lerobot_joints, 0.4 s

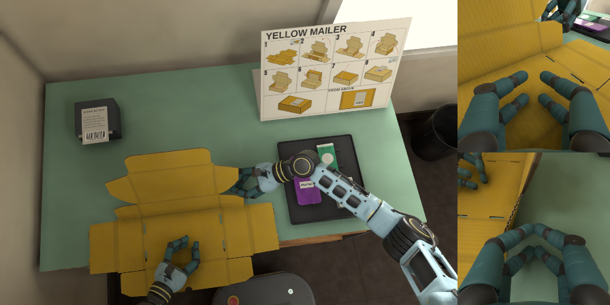R joints 37 17 -55 71 89 -55 20, 478 65 35, -2 81 -59, 100 3 0, 0, tips 19 -6 131, 19 7 131, -19 7 131, -19 -5 131. L joints -39 -6 26 117 83 -62 -1, 337 228 30, 74 -57 -37, -61 -79 0, 15, tips 19 16 131, 19 -15 131, -19 -15 131, -19 14 131. Torso joints 735. Base. Camera 236 149 1104, 31 -7 -95, -17 -99 1
{"right_j1.pos": 37.3, "right_j2.pos": 16.9, "right_j3.pos": -55.4, "right_j4.pos": 70.6, "right_j5.pos": 89.1, "right_j6.pos": -55.3, "right_j7.pos": 19.9, "right_grip.pos": 0, "right_thumb_x.pos": 18.6, "right_thumb_y.pos": -5.8, "right_thumb_z.pos": 130.8, "right_index_x.pos": 18.6, "right_index_y.pos": 6.9, "right_index_z.pos": 131.0, "right_middle_x.pos": -18.6, "right_middle_y.pos": 7.2, "right_middle_z.pos": 131.3, "right_ring_x.pos": -18.6, "right_ring_y.pos": -5.5, "right_ring_z.pos": 131.2, "left_j1.pos": -39.3, "left_j2.pos": -6.3, "left_j3.pos": 25.8, "left_j4.pos": 117.2, "left_j5.pos": 82.8, "left_j6.pos": -62.0, "left_j7.pos": -1.0, "left_grip.pos": 13, "left_thumb_x.pos": 18.6, "left_thumb_y.pos": 15.5, "left_thumb_z.pos": 130.9, "left_index_x.pos": 18.6, "left_index_y.pos": -15.4, "left_index_z.pos": 131.2, "left_middle_x.pos": -18.6, "left_middle_y.pos": -14.5, "left_middle_z.pos": 130.9, "left_ring_x.pos": -18.6, "left_ring_y.pos": 14.3, "left_ring_z.pos": 130.9, "t1.pos": 734.6, "forward.pos": 0.0, "left.pos": 0.0, "turn_left.pos": 0.0}

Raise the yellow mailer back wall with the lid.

{"right_j1.pos": 37.6, "right_j2.pos": 16.2, "right_j3.pos": -55.4, "right_j4.pos": 69.3, "right_j5.pos": 89.3, "right_j6.pos": -55.4, "right_j7.pos": 19.2, "right_grip.pos": 0, "right_thumb_x.pos": 18.6, "right_thumb_y.pos": -3.0, "right_thumb_z.pos": 129.8, "right_index_x.pos": 18.6, "right_index_y.pos": 2.7, "right_index_z.pos": 129.2, "right_middle_x.pos": -18.6, "right_middle_y.pos": 3.2, "right_middle_z.pos": 129.4, "right_ring_x.pos": -18.6, "right_ring_y.pos": -1.1, "right_ring_z.pos": 129.2, "left_j1.pos": -38.2, "left_j2.pos": -5.3, "left_j3.pos": 25.4, "left_j4.pos": 116.2, "left_j5.pos": 81.5, "left_j6.pos": -62.2, "left_j7.pos": -0.1, "left_grip.pos": 15, "left_thumb_x.pos": 18.6, "left_thumb_y.pos": 18.0, "left_thumb_z.pos": 130.9, "left_index_x.pos": 18.6, "left_index_y.pos": -17.9, "left_index_z.pos": 131.2, "left_middle_x.pos": -18.6, "left_middle_y.pos": -24.6, "left_middle_z.pos": 132.9, "left_ring_x.pos": -18.6, "left_ring_y.pos": 22.3, "left_ring_z.pos": 132.8, "t1.pos": 733.6, "forward.pos": 0.1, "left.pos": 0.0, "turn_left.pos": 0.0}
